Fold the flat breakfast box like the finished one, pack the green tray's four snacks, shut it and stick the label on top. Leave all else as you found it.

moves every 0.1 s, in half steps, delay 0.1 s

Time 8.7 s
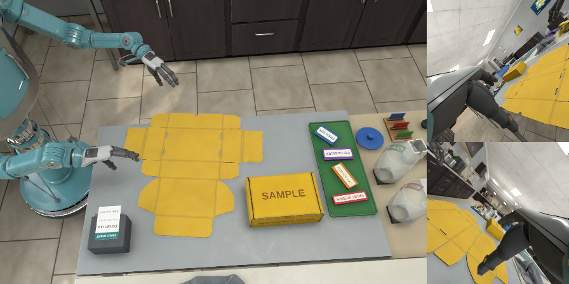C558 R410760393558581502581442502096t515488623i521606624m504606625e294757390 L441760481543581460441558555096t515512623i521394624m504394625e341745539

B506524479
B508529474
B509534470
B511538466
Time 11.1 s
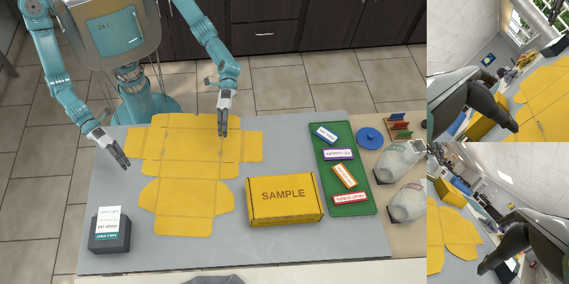C558 R407760395538581455552441437096t515488623i521606624m504606625e332757483 L496760424495581442508558581096t515512623i521394624m504394625e478745539

B519561445
B518558447
B517555450
B516552453
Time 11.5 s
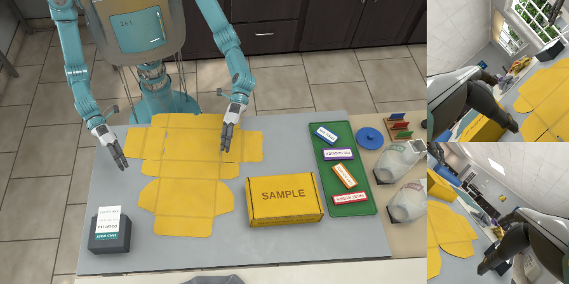C558 R407760395529581449540441430096t515488623i521606624m504606625e348757495 L500760409485581444521558579096t515512623i521394624m504394625e502745525

B515549456
B514545459
B512541463
B510537467
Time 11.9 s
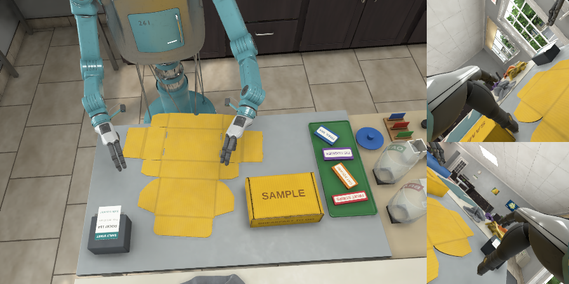C558 R407760395522581446530442425096t515488623i521606624m504606625e365757503 L500760395477581447532558575096t515512623i521394624m504394625e521745508

B509533471
B508528475
B507523479
B505518484
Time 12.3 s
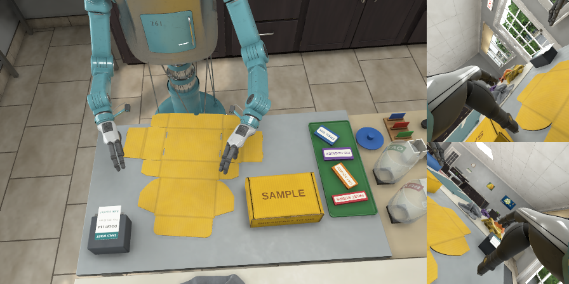C558 R407760395517581444524442422096t515488623i521606624m504606625e374757507 L500760388473581449538558572096t515512623i521394624m504394625e530745499

B503513488
B502508493
hold
hold
